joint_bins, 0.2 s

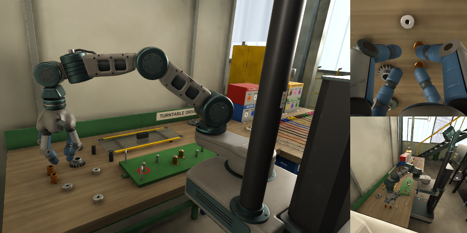R joints -10 -58 49 57 0 75 22, 420 493 97, 0 -1 -100, 71 71 -1, 38, tips 0 -29 158, 28 0 157, 0 28 158, -29 0 157. Torso joints 586. Base. Camera -291 566 443, 77 -56 -30, -57 -82 6

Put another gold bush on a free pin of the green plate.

113 146 143 113 123 128 130 60 128 128 128 128 128 128 128 128 128 128 128 128 128 128 128 128
